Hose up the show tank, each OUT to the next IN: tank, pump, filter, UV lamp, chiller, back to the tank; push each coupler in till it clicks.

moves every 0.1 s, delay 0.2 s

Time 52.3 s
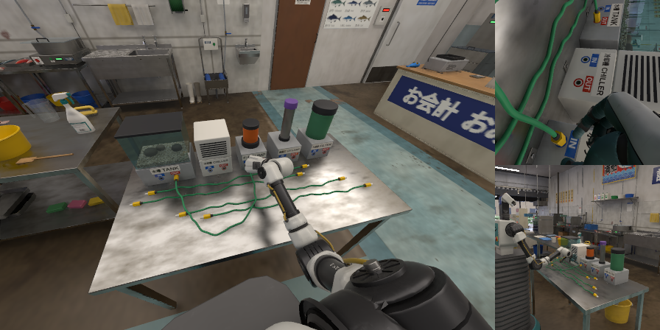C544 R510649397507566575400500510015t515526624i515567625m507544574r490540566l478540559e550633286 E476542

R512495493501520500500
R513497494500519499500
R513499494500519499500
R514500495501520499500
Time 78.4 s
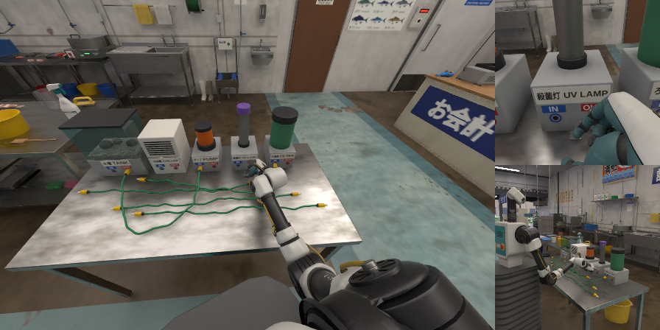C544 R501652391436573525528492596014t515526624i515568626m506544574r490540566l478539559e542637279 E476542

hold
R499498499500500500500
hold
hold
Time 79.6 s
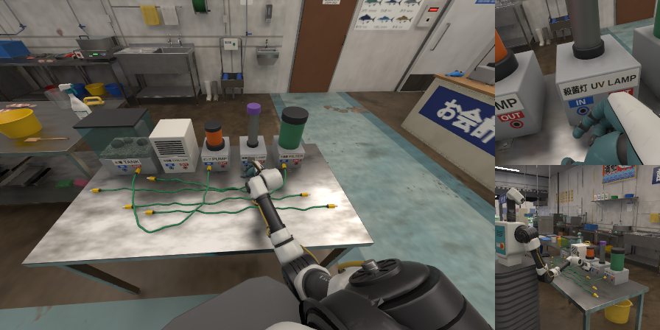C544 R498653391433570525535500594014t515526624i515568626m506544574r490540566l478539559e538637278 E476542

B524559518
B525561518
B525561518
B525560518
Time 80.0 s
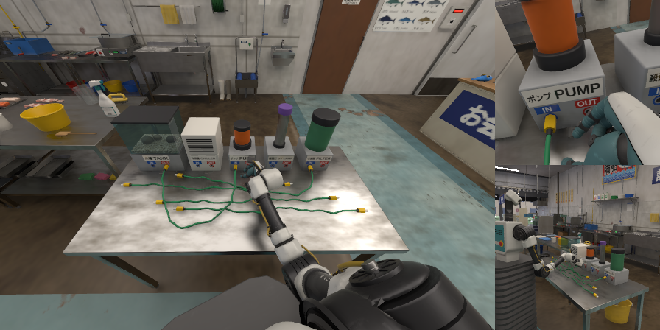C544 R499653391433570525535500594014t515526624i515568626m506544574r490540566l478539559e540637278 E476542

B524558518
B521553516
B519546514
B516539512
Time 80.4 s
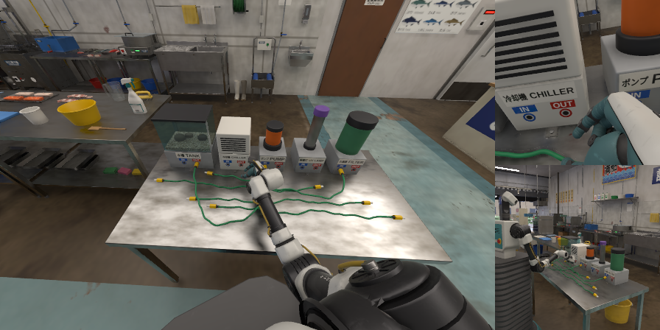C544 R499653391433570525535500594014t515526624i515568626m506544574r490540566l478539559e541637278 E476542

B512530509
B509521506
B505511503
hold
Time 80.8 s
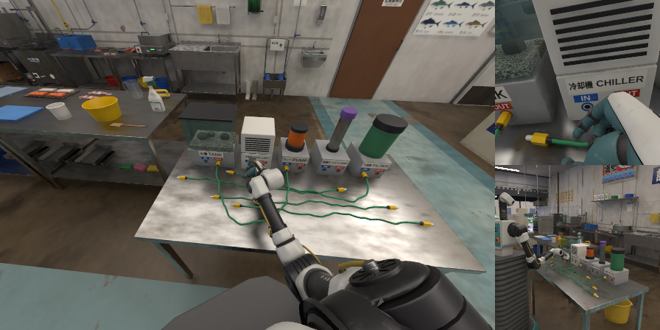C544 R500653391433570525535500594014t515526624i515568626m506544574r490540566l478539559e542637278 E476542

hold
hold
hold
hold
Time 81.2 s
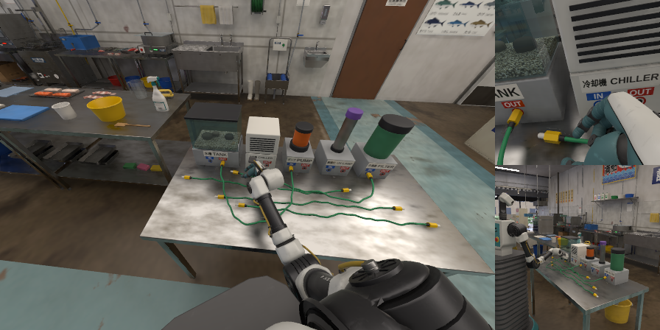C544 R499653391433570525535500594014t515526624i515568626m506544574r490540566l478539559e541637278 E476542

hold
hold
hold
hold
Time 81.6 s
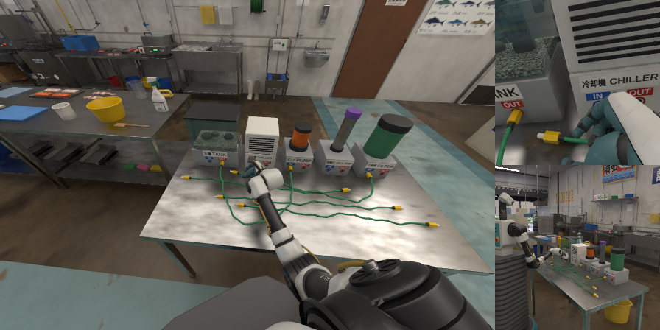C544 R499653391433570525535500594014t515526624i515568626m506544574r490540566l478539559e541637278 E476542

R494499505500501500500t500505500i500494500
R488499512
R484500517500502500500t500505500i500494500
R483503518500503500500t500504500i501495500
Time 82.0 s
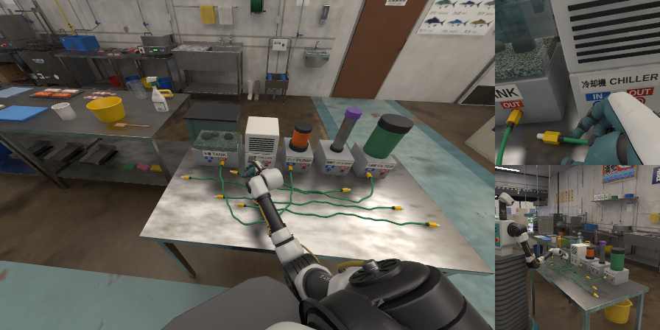C544 R499653392433570525535500594013t515527624i515567626m506544574r490540566l478539559e540637279 E476542

R484507517500503500500t500501499i500497499
R485511516501503500500t501509498i502490497m500500498r500500499l501500499
R489516513t500503499i500496499m499500500r500501500l501500500
R492519508t501510497i502490497m500500498r500501498l500501498
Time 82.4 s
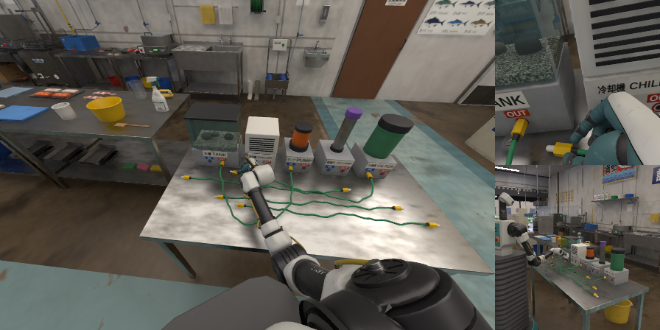C544 R492655399434570527538500592004t515533624i516560626m506544574r490540566l478539559e532634285 E476542

R496516504t501514495i502486494m500500497r500500497l500500497
R498511500t499495502i499505502m500500501r500500501l500500501
R498504496500497500500t499494502i499508502m500500502l500500502
R497503490499493500500i499509503r500500502l500500502
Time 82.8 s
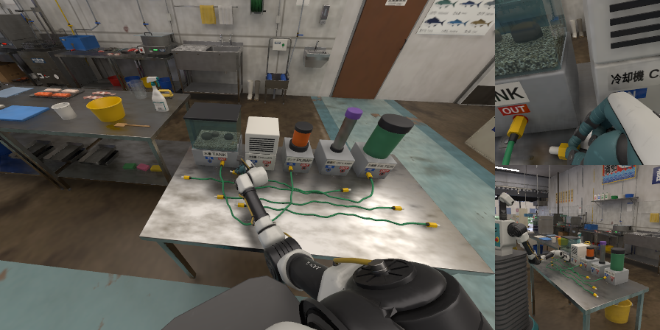C544 R489663404434569529540499592000t516540622i517551623m506544571r490540563l479539557e528632288 E476542

R497503488499490500500i499506501m500500501r500500501
R496503487499490500500t500493500i498508500
R497502491498493500500t500492500i498509499
R499500495497497499500i498509499
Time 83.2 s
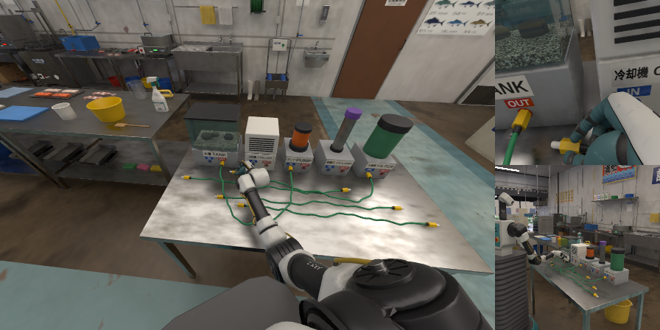C544 R488663402432569524533499595003t515535624i516562626m506544574r490540566l478539559e530632288 E476542

R500499497495499499500
R499498498495500499500
R500501499i500499500
R500505499i500498500
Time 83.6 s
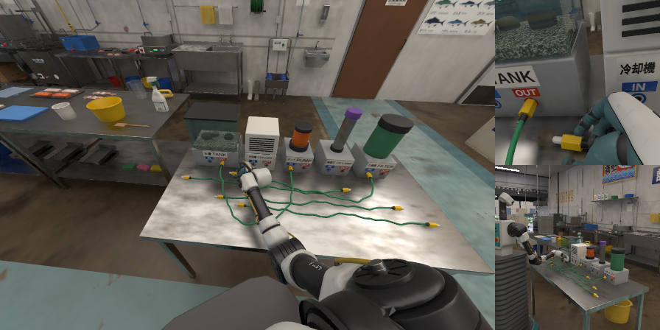C544 R487664399431570517527504596016t515527624i514572625m506544574r490540566l478539559e531632288 E476542

R500506499i500497500
R499504499i500496500
R499503498
Ri500496500
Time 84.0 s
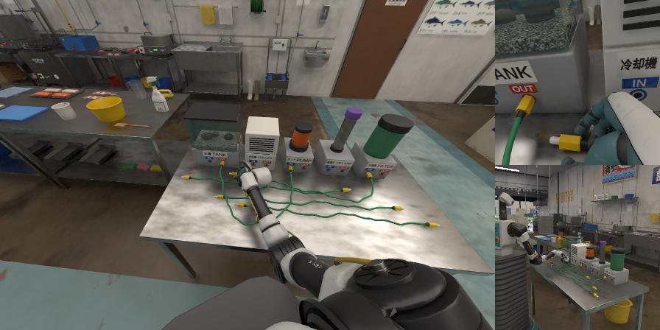C544 R488666399431571516527505596016t515527624i514571625m506544574r490540566l479539559e531632289 E476542

Ri500496500
Rt500503500i500499500
Ri500501500
Rt500503501
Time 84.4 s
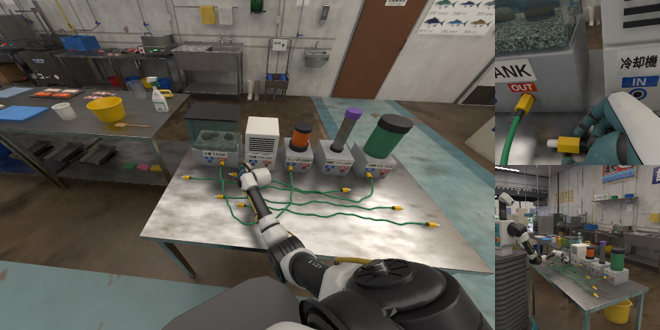C544 R488666399432571516527504596014t515527624i515568625m506543574r490540566l479539559e531632289 E476542

Rt500503501
Rt500504500
Rt500505500
Rt500505500
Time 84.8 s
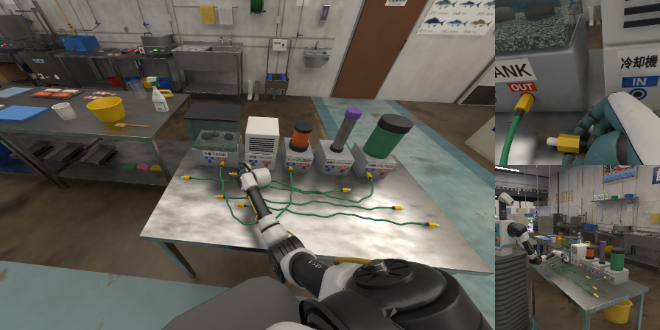C544 R488666399432572516527504596011t515531625i515569625m506544574r490540566l479539559e531632289 E476542

Rt500504500
Rt500505500
Rt500505500
Rt500505500
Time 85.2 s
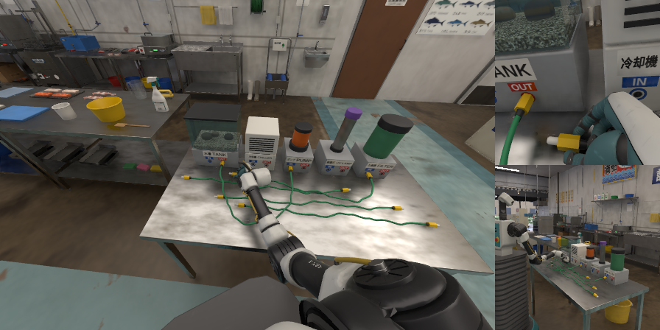C544 R488666399432572516527504596005t515536625i515569625m506544574r490540566l479539559e531632289 E476542

Rt500505498i501494499
Rt501513495i502484497m500500497r500500498l500500498
Rt502521491i503477493r500500497
Rt502523490i503476492m500500497l501500497
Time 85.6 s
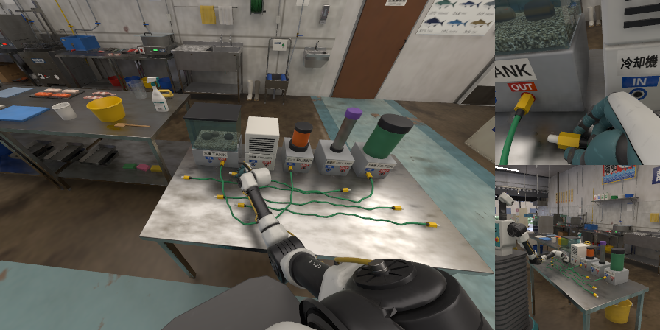C544 R488666399432572516527504596002t515539625i515569625m506544574r490540566l479539559e531632289 E476542

Rm500500497r500500497
R499500498m500500497r500500497l501501498
Rm500500497l500500498
Rm500500497r500500497l500500498
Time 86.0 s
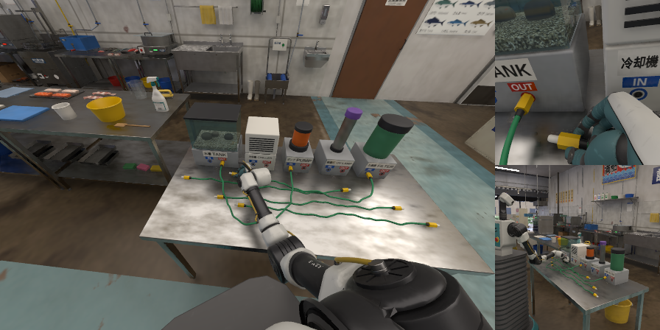C544 R488666399432572516527504596000t515540624i515567625m506544570r490540562l480539556e531632289 E476542

hold
R500496498501500503500m500500497r500500497l500501498
R502488498502500507500
R507479498504503511500m500500497r499501498l500501498
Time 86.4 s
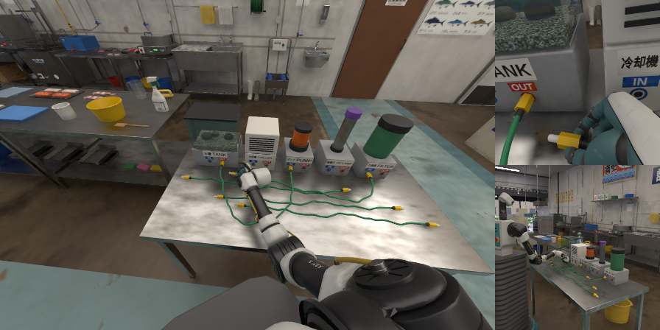C544 R488666399432571516527505596000t516540624i515567625m506544566r491540559l479540554e531632289 E476542

R514473496505506513500
R520473493504511513500
R525476492504515510500m500501499r500501499l500501499
R528480491503518506500
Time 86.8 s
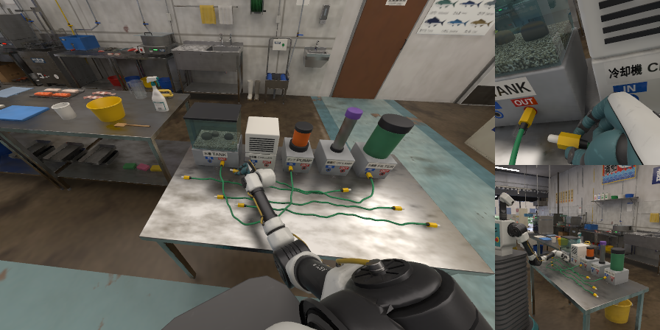C544 R490660399424561521530504595000t515540624i515567625m506544563r490541557l479541552e536634286 E476542

R533483491502520504500
R536486490502520502500r500502499
R539489489501521501500
R541491488501521500500
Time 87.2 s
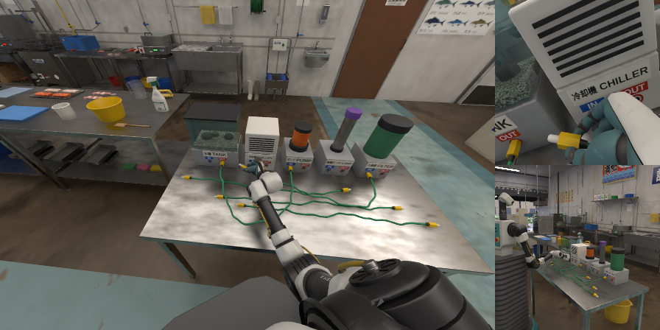C544 R502651397426552542551504586001t515540624i515567625m506545562r490542556l478542551e542637277 E476542

R542493489500521500500
R543495489500520499500
R544496489500521499500
R544498489499521499500
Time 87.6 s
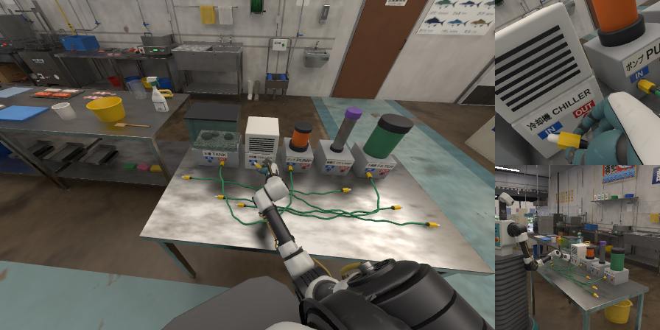C544 R522648393443552564576504565001t515540624i515567625m506545562r490543556l478542551e550639269 E476542

R544500490498521498500
R544502491498520498500
R543502492497520498500
R543503493496520498500
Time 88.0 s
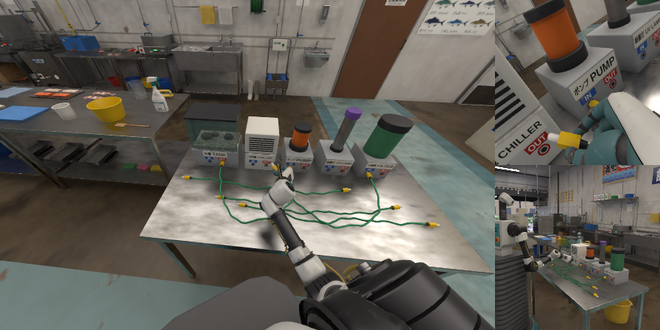C544 R538648390462554575590503543001t515540624i515567625m506545562r490543556l478542551e555639268 E476542

R541505494495520498500
R539506496494520497500
R537507499492519498500
R533508502491519499500
